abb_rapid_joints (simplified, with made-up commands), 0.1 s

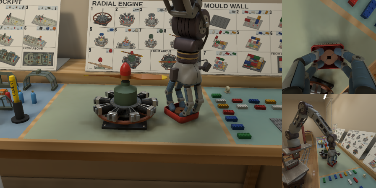R joints -12 46 95 0 39 107, 877 127 24, 0 0 -100, -8 -100 0, 25, tips 19 -20 146, 18 21 146, -18 22 146, -18 -21 146. Torso joints 393. Base. Camera 390 -319 355, 55 74 -40, 81 -59 2
MoveAbsJ [-12.1,45.6,94.9,0.2,39.3,106.8], v10, fine, tool0;
g_MoveTo 25.1;
Set_thumb [18.8,-20.0,146.1];
Set_index [18.4,21.1,146.2];
Set_middle [-18.4,22.2,146.1];
Set_ring [-18.4,-21.4,146.1];
Set_torso [392.9];
Set_base [0.0,0.0,0.0];

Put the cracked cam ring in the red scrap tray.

g_MoveTo 30.5;
Set_thumb [18.8,-22.9,146.1];
Set_index [18.4,24.0,146.2];
Set_middle [-18.4,25.1,146.1];
Set_ring [-18.4,-24.4,146.1];
Set_base [0.1,-0.1,0.0];
